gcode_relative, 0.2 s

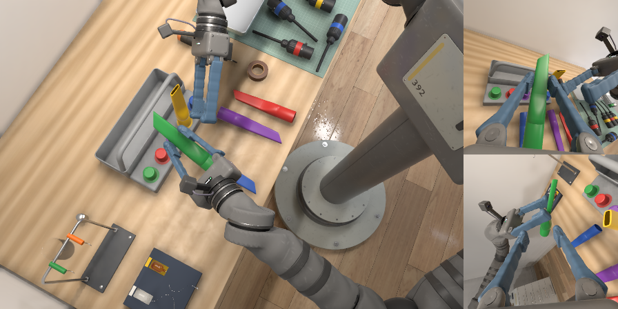R 508 -216 1068, 49 73 -48, 15 -61 -78, 54. L 578 -195 1044, 18 -93 -32, -89 -29 34, 29. Camera 600 83 1775, -14 -26 -96, -89 45 1

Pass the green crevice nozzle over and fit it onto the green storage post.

T1 G91 G1 X10.1 Y15.1 Z-8.6 A1.2 B0.6 C-0.7 S53.6
T2 G91 G1 X10.7 Y1.2 Z16.7 A-3.5 B0.0 C-1.0 S0.0
